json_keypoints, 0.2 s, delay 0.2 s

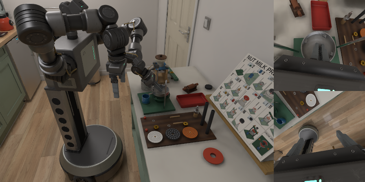R 422 -387 343, 0 0 -100, 0 -100 0, 110. L 590 -27 105, 67 3 -74, 5 -100 0, 7. Base. Camera 598 -1024 768, -13 82 -56, 99 15 -2
{"right": {"points": [422.5, -387.4, 462.9, 422.5, -322.4, 342.9, 422.4, -452.4, 342.9]}, "left": {"points": [509.0, -30.9, 194.0, 590.3, -40.3, 105.2, 589.0, -13.2, 105.3]}, "base": [0.0, 0.0, 0.000]}

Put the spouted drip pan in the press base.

{"right": {"points": [422.2, -387.3, 463.1, 422.3, -322.3, 343.1, 422.2, -452.3, 343.1]}, "left": {"points": [508.5, -31.5, 182.8, 589.4, -38.1, 93.8, 588.4, -18.1, 93.7]}}
